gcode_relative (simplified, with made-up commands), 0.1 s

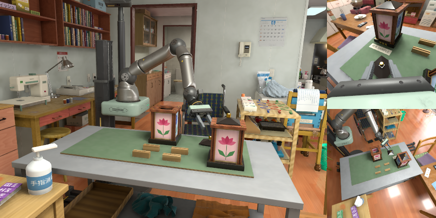R 595 -411 85, 48 -69 -54, -82 -57 0, 41. Base. Camera 660 -1552 395, -23 95 -20, 97 24 2

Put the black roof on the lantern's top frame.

G91 G1 X3.9 Y-5.5 Z-7.6
